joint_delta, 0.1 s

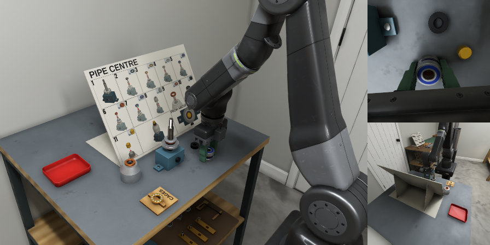R joints 5 35 104 0 41 -5, 458 -96 14, 0 0 -100, 1 -100 0, 38. Torso joints 419. Base. Camera 12 556 598, 56 -65 -51, -74 -67 5

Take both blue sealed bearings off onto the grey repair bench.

R499501500500500501515 B500500500
